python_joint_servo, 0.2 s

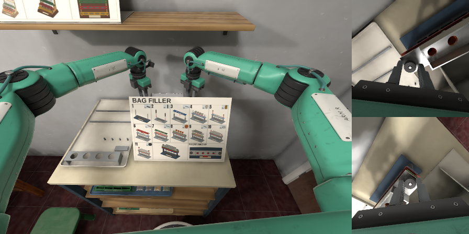R joints 90 24 -92 71 -90 88 95, 715 -133 163, 0 0 -100, -74 -67 0, 27. L joints 93 18 -98 62 -84 85 -5, 743 115 161, 0 0 -100, -75 -66 0, 34. Torso joints 652. Base. Camera 138 -7 623, 69 -6 -72, -8 -100 0
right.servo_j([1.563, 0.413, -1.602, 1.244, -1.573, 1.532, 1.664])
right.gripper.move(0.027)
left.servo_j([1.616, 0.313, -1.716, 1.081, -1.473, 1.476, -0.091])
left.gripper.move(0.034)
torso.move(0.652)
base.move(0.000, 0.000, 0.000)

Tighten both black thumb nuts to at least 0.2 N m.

right.servo_j([1.560, 0.414, -1.596, 1.244, -1.571, 1.535, 2.171])
right.gripper.move(0.012)
left.servo_j([1.620, 0.314, -1.723, 1.084, -1.470, 1.470, 0.391])
